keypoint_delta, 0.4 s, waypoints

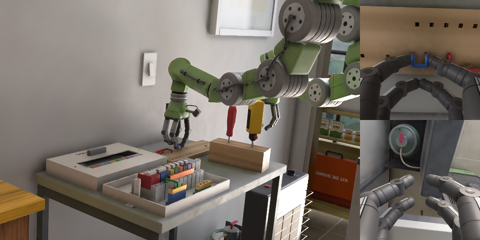R 362 392 1863, 0 100 0, 90 0 -44, 14, tips 19 -15 146, 18 15 147, -18 15 147, -18 -16 147. L 17 433 1645, -1 100 0, -59 0 -81, 19, tips 18 17 146, 18 -18 146, -18 -6 142, -18 6 142. Base. Camera 1313, 2 21 98, 100 -8 0

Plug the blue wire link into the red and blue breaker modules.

R500500499504499499496499503t500500500i500499500m500500500r500500500 L487470446509499512492499489t500486495i500519493m500507497r500493497 B500500500
